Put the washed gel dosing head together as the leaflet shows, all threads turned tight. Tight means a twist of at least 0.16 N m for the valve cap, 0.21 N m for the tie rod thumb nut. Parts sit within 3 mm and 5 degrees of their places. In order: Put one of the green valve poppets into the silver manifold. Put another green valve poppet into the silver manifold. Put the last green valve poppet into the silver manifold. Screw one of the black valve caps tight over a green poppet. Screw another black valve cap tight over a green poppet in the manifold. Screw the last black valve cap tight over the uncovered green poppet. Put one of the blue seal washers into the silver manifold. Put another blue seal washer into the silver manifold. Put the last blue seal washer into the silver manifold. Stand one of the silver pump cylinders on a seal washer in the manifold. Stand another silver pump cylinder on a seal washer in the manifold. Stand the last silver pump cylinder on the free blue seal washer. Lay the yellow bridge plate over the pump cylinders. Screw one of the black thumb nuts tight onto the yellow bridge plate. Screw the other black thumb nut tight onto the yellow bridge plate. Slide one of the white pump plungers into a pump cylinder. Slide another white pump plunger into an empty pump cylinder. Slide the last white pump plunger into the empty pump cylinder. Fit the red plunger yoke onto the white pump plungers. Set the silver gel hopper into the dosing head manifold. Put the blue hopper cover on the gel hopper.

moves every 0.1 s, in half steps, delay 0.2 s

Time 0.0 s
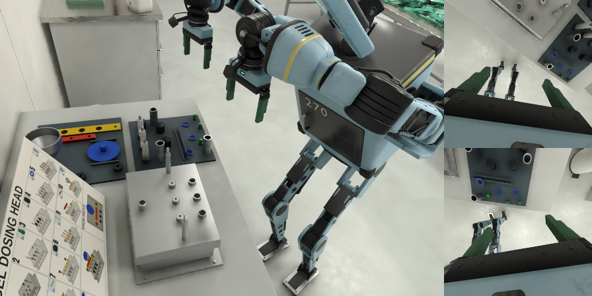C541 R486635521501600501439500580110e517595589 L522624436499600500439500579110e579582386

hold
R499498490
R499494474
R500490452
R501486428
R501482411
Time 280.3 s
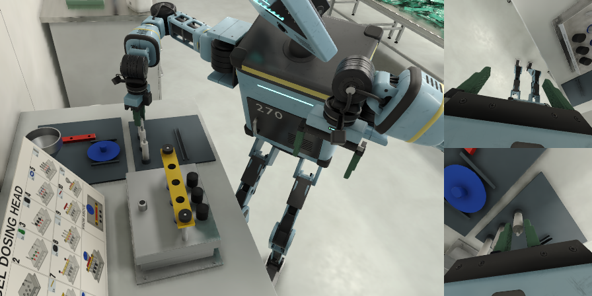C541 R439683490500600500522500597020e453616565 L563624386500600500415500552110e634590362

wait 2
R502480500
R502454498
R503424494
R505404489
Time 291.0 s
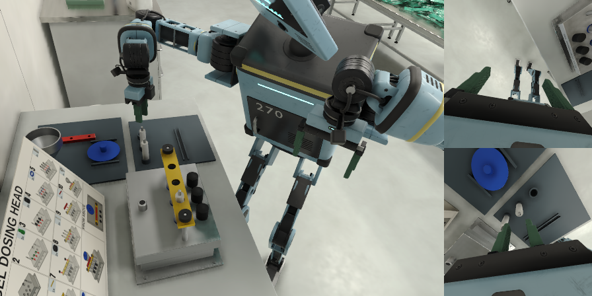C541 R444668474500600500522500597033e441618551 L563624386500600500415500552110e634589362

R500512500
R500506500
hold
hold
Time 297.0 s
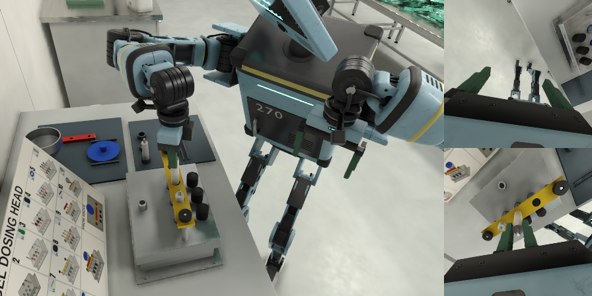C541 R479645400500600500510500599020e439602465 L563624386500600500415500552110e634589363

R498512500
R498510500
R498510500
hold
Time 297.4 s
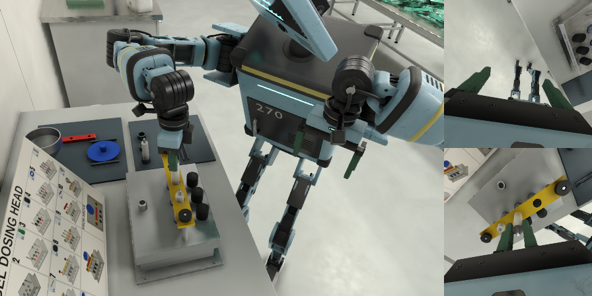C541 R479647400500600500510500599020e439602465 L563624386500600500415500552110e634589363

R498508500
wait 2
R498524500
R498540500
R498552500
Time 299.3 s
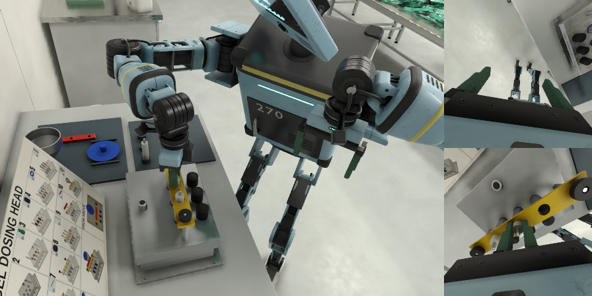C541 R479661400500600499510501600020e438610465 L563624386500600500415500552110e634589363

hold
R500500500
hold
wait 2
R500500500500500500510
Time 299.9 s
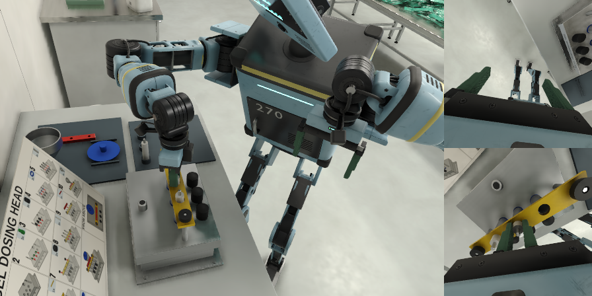C541 R479661400500600499510501600020e438610465 L563624386500600500415500552110e634589363

hold
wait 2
R500498500
R498486502
R496468503502500500500
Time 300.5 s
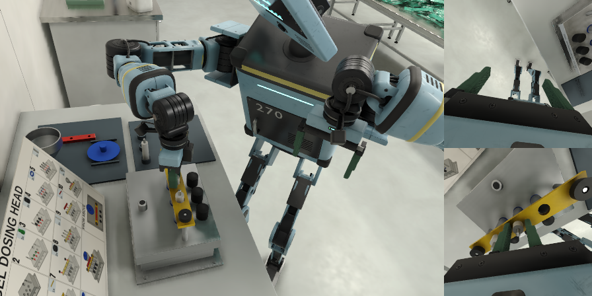C541 R479661400500600499510501600030e438610465 L563624386500600500415500552110e634589363

R493440509
R489422523
R476430549
R464458574
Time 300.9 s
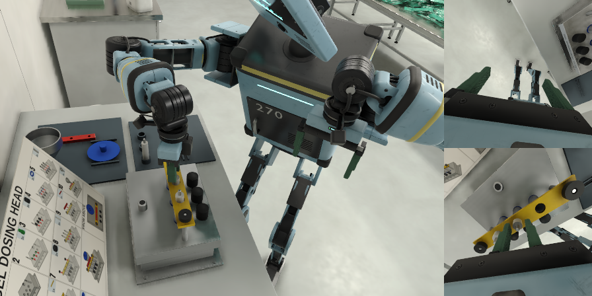C541 R478649402500600500510500599030e437605467 L563624385500600500415500552110e634589363

R455492587e466498590
R452516591
R454530589500500500500
R454534589500500500503
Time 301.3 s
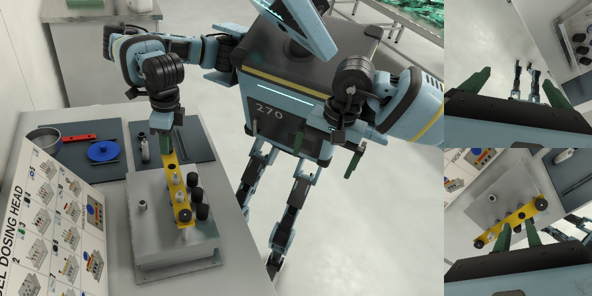C541 R469645419500600500510500599030e431604485 L563624386500600500415500552110e634589363

R454536589
R454534589
R455536587
R455540587
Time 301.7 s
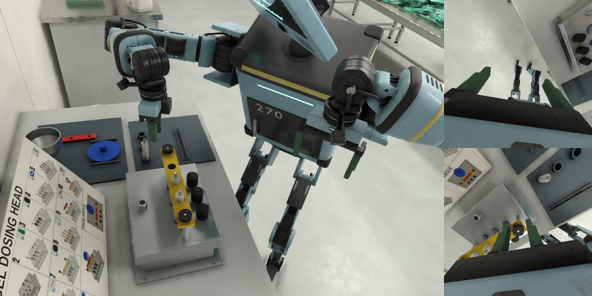C541 R461652436500600499510501600033e427611508 L563624386500600500415500552110e634589363

R458548579
R465556568
R476556547502500502500
R487550527
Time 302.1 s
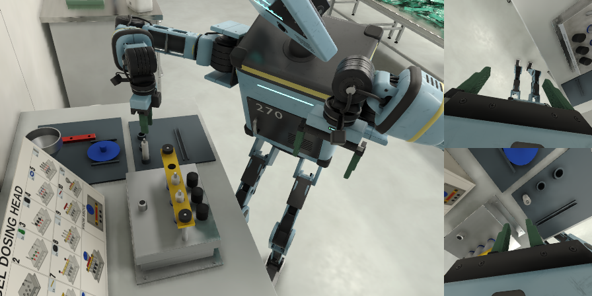C541 R451661454501600500510500600033e431616530 L563624386500600500415500552110e634589363

R495536509
R498524502
R500514498
R500508500
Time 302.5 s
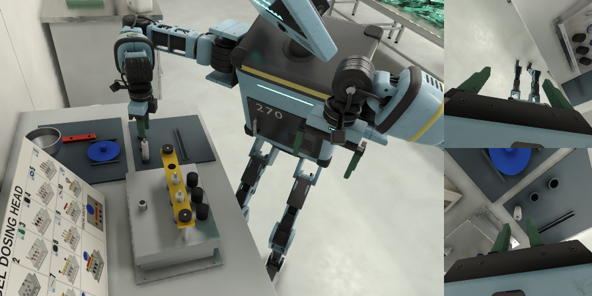C541 R449670459500600500510500600033e433618535 L563624386500600500415500552110e634589363

hold
hold
R500502498
R500516498
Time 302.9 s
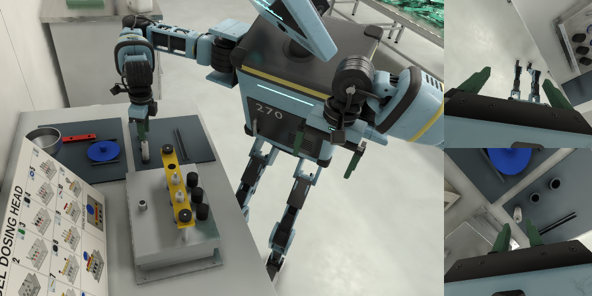C541 R449672459500600500510500600033e433618535 L563624386500600500415500552110e634589363

R498532500
R498544500
R500548500
R500538500
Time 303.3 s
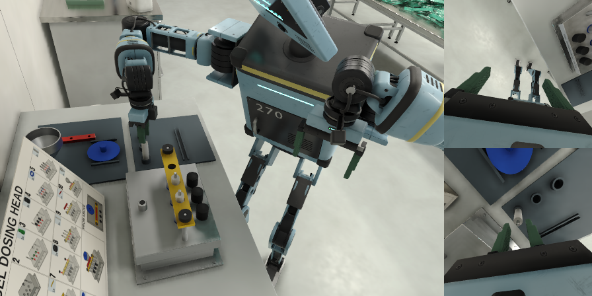C541 R449678459500600500510500600033e432619534 L563624386500600500415500552110e634589363

R500522500
R500510500
hold
hold
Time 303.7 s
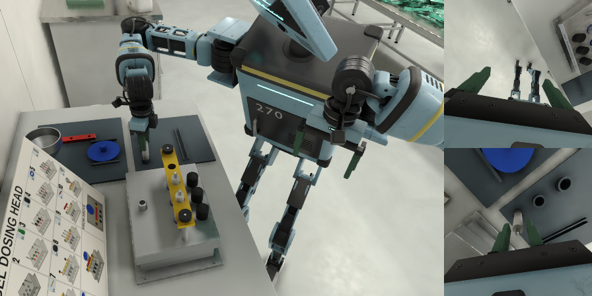C541 R449684459500600500510500600033e432620534 L563624386500600500415500552110e634589363

R500500500500500500479
hold
hold
hold
hold
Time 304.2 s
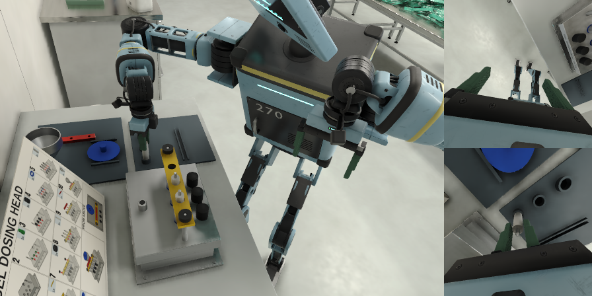C541 R449684459500600500510500600020e432620534 L563624386500600500415500552110e634589363

hold
R500482500
R500458500
R502432498
R502412496
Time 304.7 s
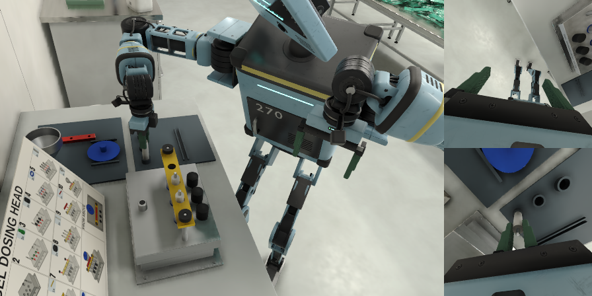C541 R449680459500600500510500600020e432620534 L563624386500600500415500552110e634589363

R507400491
R510398485e491474475 Le502500500
R515402476e489470460
R520404466e487466444
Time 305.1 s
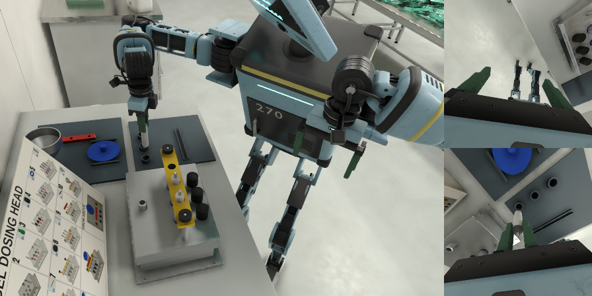C541 R450659457500600500510500600020e431616531 L563624386500600500415500552110e634589363

R528414453500500498500
R536426440
R544446427
R549462418
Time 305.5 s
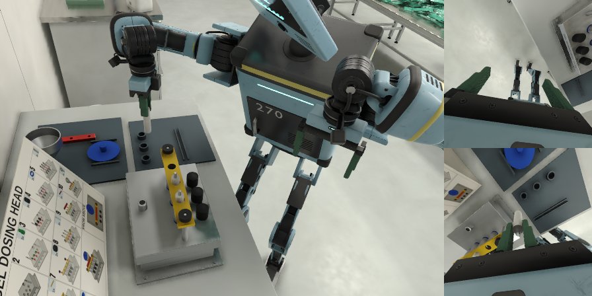C541 R455641447500600500510500599020e428608516 L563624386500600500415500552110e634589363

R552478412e508466394
R552490410e513472401
R552498412e519480402
R549506416e522490408
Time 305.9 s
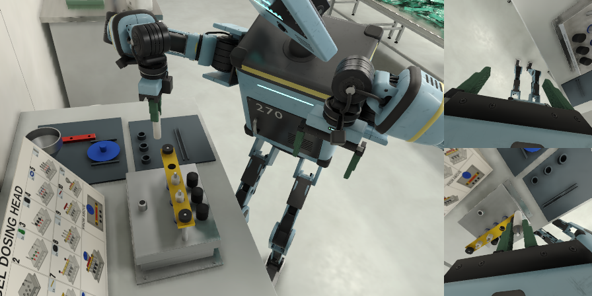C541 R466635429500600501510500599020e430601494 L563624386500600500415500552110e634589363

R539518434e519494434
R523530459e511504461
R510526481e504508482
R503522494
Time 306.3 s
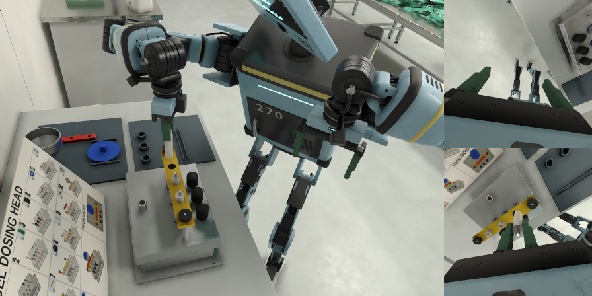C541 R474638415499600500510500599020e433600478 L563624385500600500415500552110e634589363

R500514500
R500508502
hold
hold
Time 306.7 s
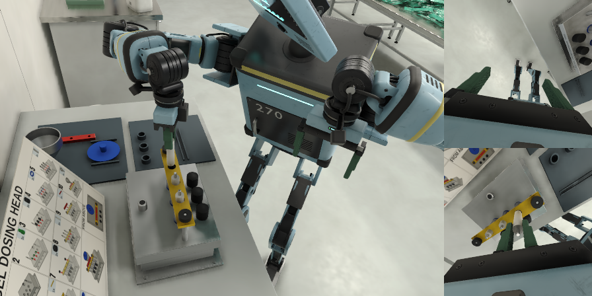C541 R475642414500600500510500599020e433602478 L563624386500600500415500552110e634589363

hold
R500500500
R502502500
R502506500
R502508500
R500510500
R500510502
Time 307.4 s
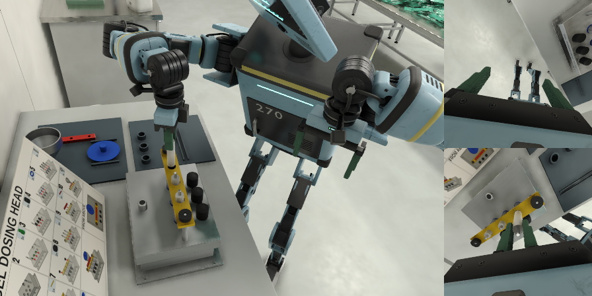C541 R475643414500600500510500599020e433602478 L563624386500600500415500552110e634589363

R500510502
R500512502
R498512500
R498512500
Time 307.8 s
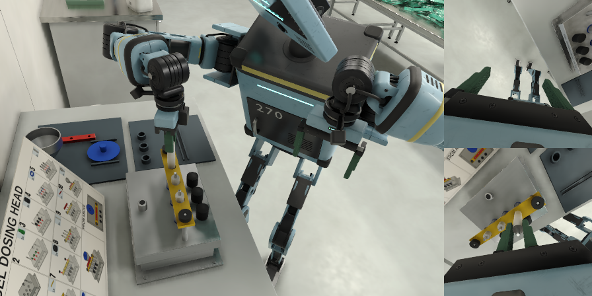C541 R475645414500600499510501599020e433603478 L563624386500600500415500552110e634589363

R500510502
R500510502
R500512502
hold
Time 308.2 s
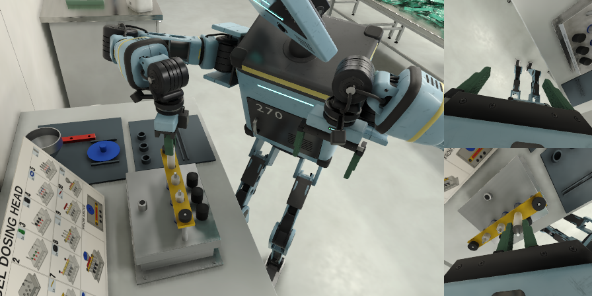C541 R475647414500600499510501599020e433604478 L563624386500600500415500552110e634589363

hold
hold
R498522500
R498540500
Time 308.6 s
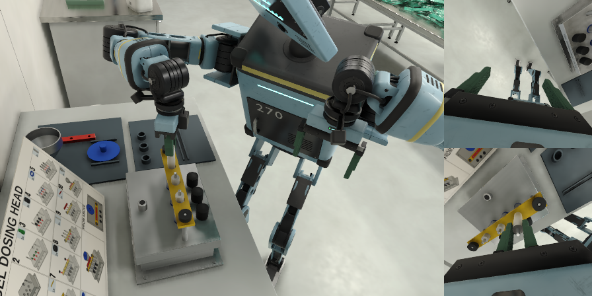C541 R475648414500600499510501599020e433605478 L563624386500600500415500552110e634589363

R498552500
R498556502
R498558502
R498556502
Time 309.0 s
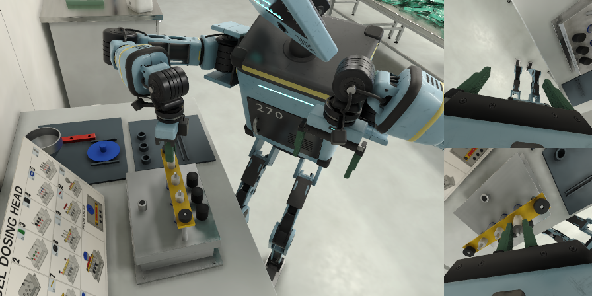C541 R475655414500600499510501599020e432608478 L563624386500600500415500552110e634589363

R498546502
R498532502
R498520502
R498514502
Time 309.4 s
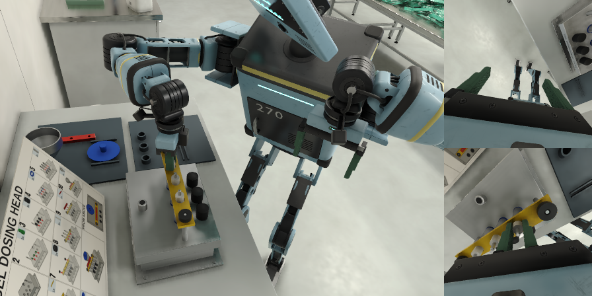C541 R475661414500600499510501599020e432611478 L563624386500600500415500552110e634589363

hold
hold
hold
R498500500500500500500
hold
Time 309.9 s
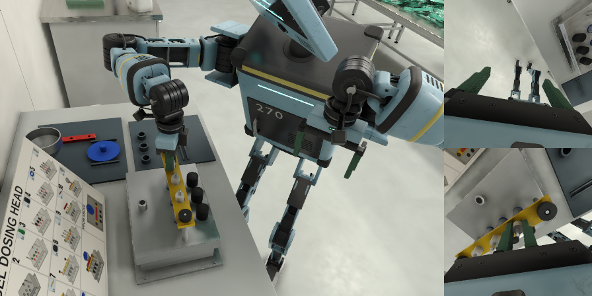C541 R475661414500600499510501599020e432611478 L563624386500600500415500552110e634589363

hold
hold
R500500500
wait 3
R500500500500500500510
hold
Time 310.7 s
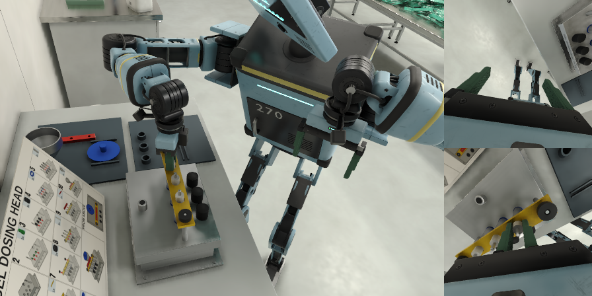C541 R475661414500600499510501599020e432611478 L563624386500600500415500552110e634589363

hold
hold
R500498500
R498486502502500500500
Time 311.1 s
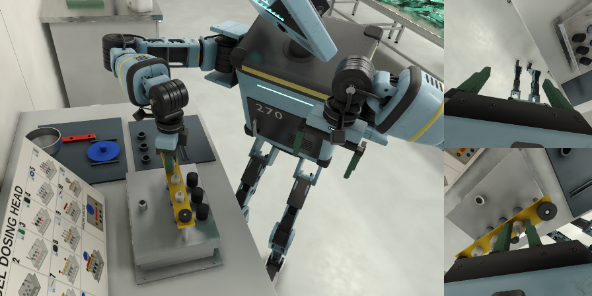C541 R475661414500600499510501599030e432611478 L563624386500600500415500552110e634589363

R496466503
R489436509500498500500
R475418519500496500500
R451426536500494500500
